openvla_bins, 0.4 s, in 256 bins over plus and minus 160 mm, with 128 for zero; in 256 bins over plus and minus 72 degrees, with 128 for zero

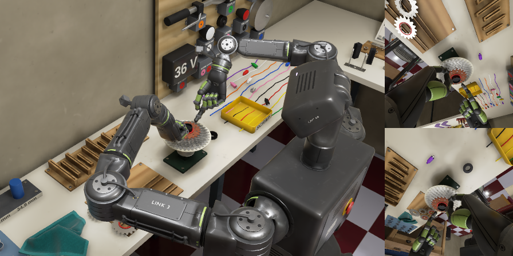R 14 -68 1463, -55 65 -53, 17 71 69, 0, tips 33 78 95, 29 110 121, 5 41 64, -10 37 59, -22 37 54. L -31 -26 1409, 57 -31 76, 8 -90 -43, 0, tips 33 -78 94, 28 -109 122, 5 -40 64, -10 -38 59, -22 -38 55. Base. Camera 1067, 5 -77 -63

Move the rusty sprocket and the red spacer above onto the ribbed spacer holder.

127 132 129 128 128 128 0 128 128 128 128 128 128 128 128 128 128 128 128 128 128 128 129 130 132 128 128 128 0 128 128 128 128 128 128 128 128 128 128 128 128 128 128 128 128 128 128
